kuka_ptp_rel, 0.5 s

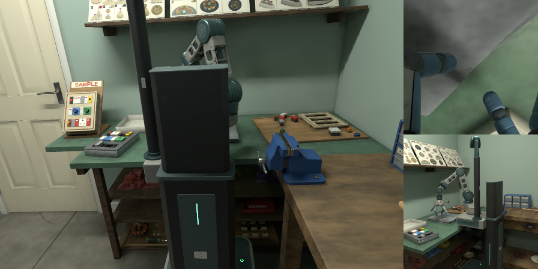R joints 36 -78 10 127 4 39 -49, 445 99 97, 8 1 -100, 3 100 1, 54, tips 0 -36 157, 124 0 138, 0 36 157, -123 0 139. Torso joints 579. Base. Camera -894 -99 539, 92 10 -37, 8 -100 -6

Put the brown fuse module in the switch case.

PTP_REL {A1 11.86, A2 9.75, A3 -4.22, A4 5.54, A5 0.02, A6 -0.27, A7 13.72}
GRIP(53.8)
